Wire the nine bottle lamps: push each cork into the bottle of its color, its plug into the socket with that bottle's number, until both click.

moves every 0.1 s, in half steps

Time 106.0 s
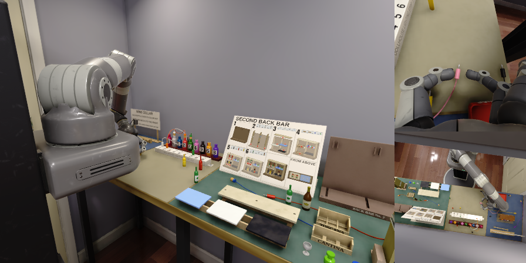C514 R421590496550570449441485421023t500476658i530625657m500522660r470625657e423485459

hold
R500500500502500499500
hold
R500500500t500501500m500499500
R500508500t500505500m500495500
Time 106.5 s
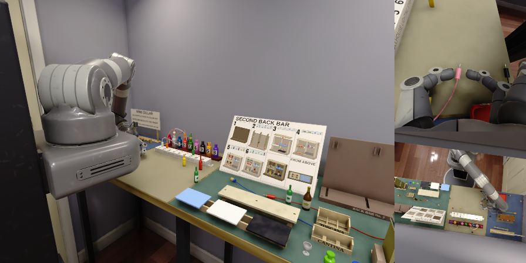C514 R421593496551570449441485421023t500476658i530625657m500522660r470625657e422487459

R499518498
R498524496m500495500
R499522498t500503500m500495500
R500514500t500503500m500495500
R502506499t500503500m500495500
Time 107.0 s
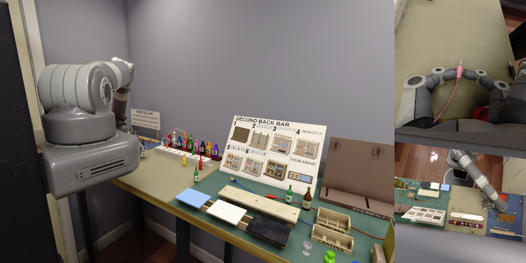C514 R421598495551570449441485421011t500481658i530625657m500515660r470625657e422491460

Rt500504500m500495500
R500500500t500504500m500495500
Rt500500499m500499499
Rt500502498i500497503m500493496r500498502
Rt500506496i500493506m500488492r500494505
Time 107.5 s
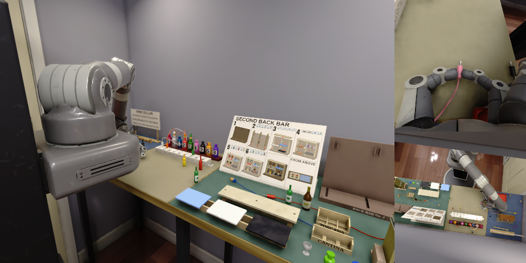C514 R421598495551570449441485421005t500483658i530624657m500512660r470625657e422491460

Rt500508495i500493506m500486491r500492506
Rt500505497i500492506m500491495r500492506
Ri500492506r500492506
Ri500492506r500492506
Rt500506496i500492505m500488493r500492505
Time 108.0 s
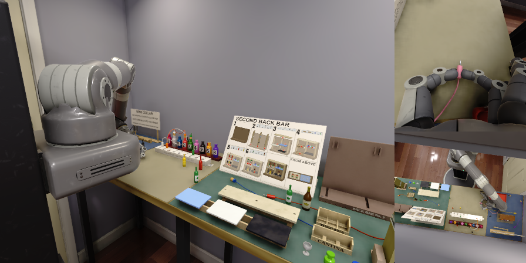C514 R421598495550570449441485421005t500483658i530613666m500511660r470615665e422491460

R502488499t500508495i500492505m500486491r500492505
R504470498t500509495i500492505m500484490r500492505
R511454490504502503500t500510494i500492505m500482489r500492505
R521444478505506506500t500507496i500492505m500487492r500492505e552428487
R536440464510512511500t500505497i500493504m500490494r500492505
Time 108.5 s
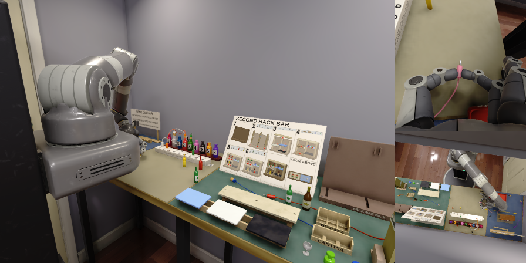C514 R423589493548572450440485421005t500483658i530601674m500511660r470604671e428480458

R551444450514516515500r500491504
R561446438518520518500t500507496i500498501m500488493r500494503
R562446433520520517500t500508495m500486491r500496502
R564446432520520517500t500509495m500484490r500498501
R563448435520520517500t500511493m500482488
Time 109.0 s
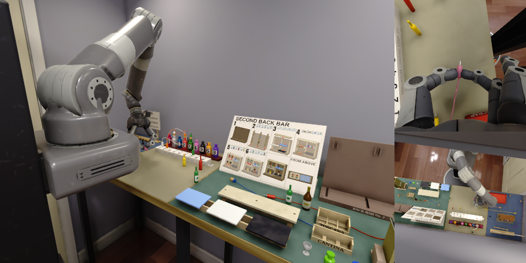C514 R438575477528586458430489430005t500483658i530597676m500511660r470596676e456450441

R563448435522520516500t500512493m500480487e580412392
R562450435522520516500e565418384
R561452438519518515500t500510494i500499500m500484490r500498501
R556456443518518513500t500512494m500482489r500499500
R554458446520516512500t500513493m500480487
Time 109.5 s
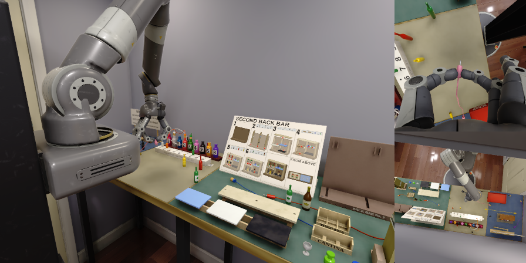C514 R455562460509596474419492442005t500483658i530596676m500511660r470594677e470427410

R554458446519516511500t500512493i500498500m500481488e473436393
R554458446518516509500t500508496i500497501m500486492r500499500e446440402
R547460452519514511500t500506497m500489494e443452408
R547464456521514510500r500501500e444464416
R544470467522516509500t500507496i500501500m500488493
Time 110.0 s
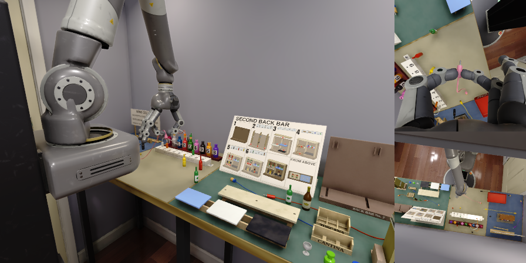C514 R468551446497600493412494452005t500483658i530593677m500511661r470593677e457412382

R525484496525518510500t500506496m500489493
R506502530527518509500
R489520564527518509500
R475532584526518507500t500508495m500487492
R469536594528516506500t500509495m500485491
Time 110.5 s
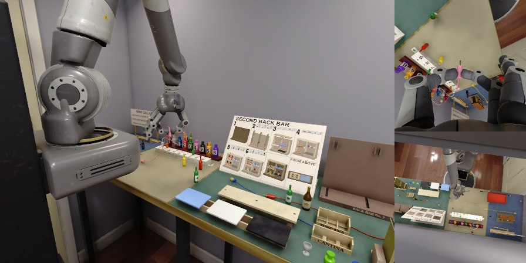C514 R469552457491598519406497467005t500483658i530595677m500511661r470594677e459412379

R465538596530516505500t500510494m500483489
R467538595529516504500t500511493m500481488
R473540594529516504500t500513492m500480486
R484546593530516503500m500479486
R497550591532518502500
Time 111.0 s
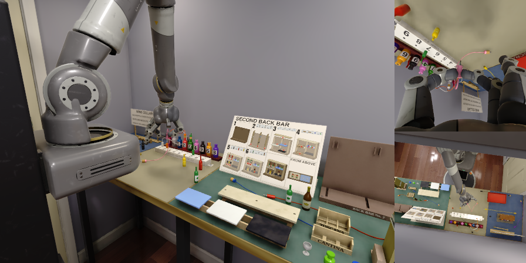C514 R463563484492589545402501482005t500483658i530595677m500511661r470594677e470421396

R513554588531516500500
R524556584529516499500e549568579
R527556580527514500500
R523552573524512499500
R515544566519510497500
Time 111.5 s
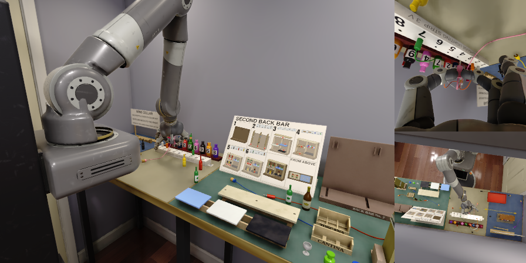C514 R469578507501575567400503497005t500483658i530595677m500511661r470594677e482439417

R506538557513506498500
R501530547506502499500
R497520535
R498510519
Rt500510494i500499500m500484490r500499500
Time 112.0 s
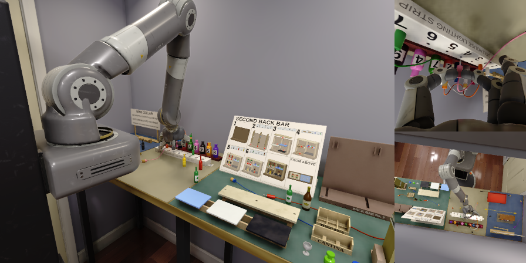C514 R470584518503571571400504500005t500483658i530595677m500511661r470594677e483448426

Rt500506496i500498501m500489493r500498501
R499500498i500499500m500489494r500499500
hold
Ri500501499r500501499
hold
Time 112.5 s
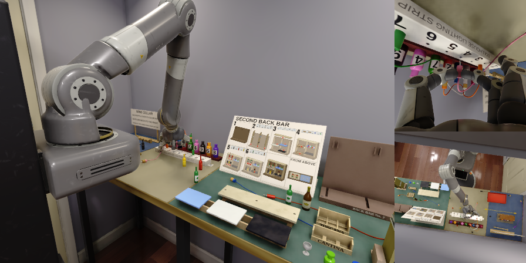C514 R470584518503571571400504500005t500483658i530593677m500511661r470593677e483448426

hold
R498504501503500496500
R497510499504500496500
R497510499503500496500
R499508498
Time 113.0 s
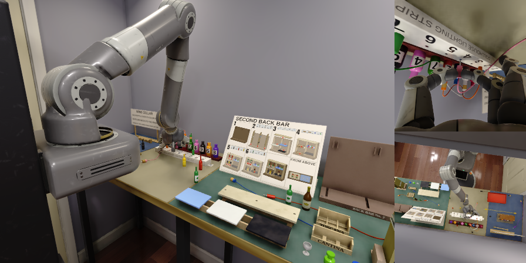C514 R470586518505569572400507500005t500483658i530594676m500511661r470594676e483449427

R500508500
R498510501
R498510501
R500510500
R501510497t500508496m500487493r500501500
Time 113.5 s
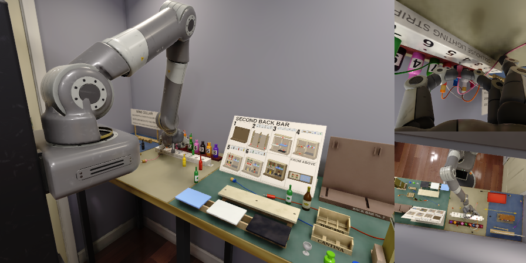C514 R470588518505569572400507500005t500483658i530594676m500511661r470594676e483451429

Rt500510495m500485491
Rt500511494m500483490
Rt500512493m500481488
Rm500482489
Rt500510495i500499501m500485492r500499501
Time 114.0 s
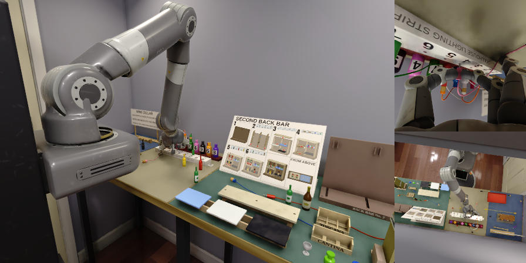C514 R470589518505569572400507500005t500483659i530594676m500511661r470595676e483452429

R500502500t500512493i500500501m500482489r500499500
R500506500t500513492m500480487
R500512500t500515491m500477485
Rm500476484r500501500
Ri500500499
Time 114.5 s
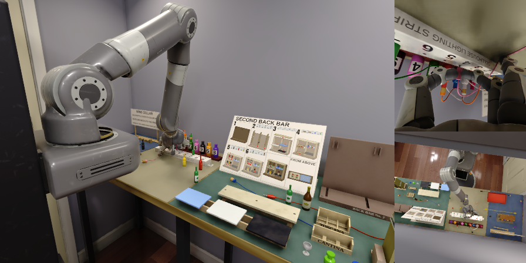C514 R470590518505569572400507500004t500483659i530595677m500511661r470594676e484453429

Rt500516490i500500499
hold
R500500500500500500500
hold
hold
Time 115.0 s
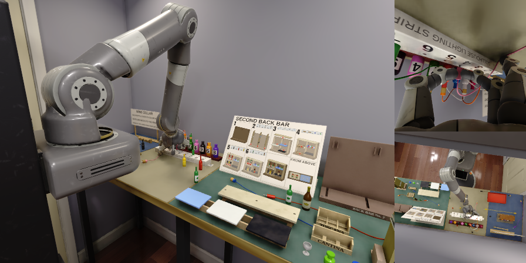C514 R470590518504569572400506500004t500483659i530595676m500511661r470595676e484453429

hold
hold
Rt500512492i500506497m500482488r500507497
Rt500504496i500516492m500495495r500517491
Rt500497499i500522487m500506499r500521488
Rt500496499i500518489m500508499r500516490
